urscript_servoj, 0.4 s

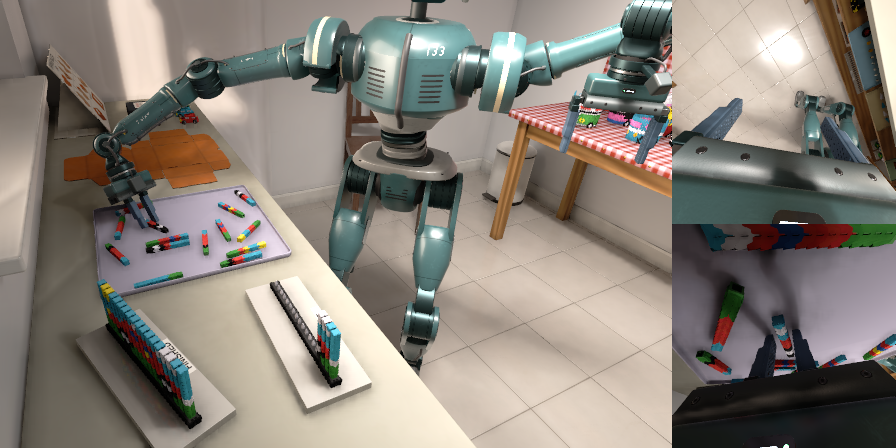R joints 50 72 -82 43 -46 75 58, 376 -577 20, 12 49 -86, -97 22 0, 24. L joints -1 116 14 112 119 -92 26, 348 391 361, 0 0 -100, 0 -100 0, 110. Torso joints 385. Base. Camera 1187 164 628, -82 -24 -51, -31 95 4
servoj([0.8773, 1.2535, -1.4240, 0.7519, -0.8006, 1.3066, 1.0154]) # right
rq_move(199) # right
servoj([-0.0095, 2.0243, 0.2463, 1.9529, 2.0769, -1.6019, 0.4503]) # left
rq_move(0) # left
set_torso([0.385])
set_base([0.000, 0.000, 0.0000])

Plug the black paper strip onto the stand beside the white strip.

rq_move(234) # right
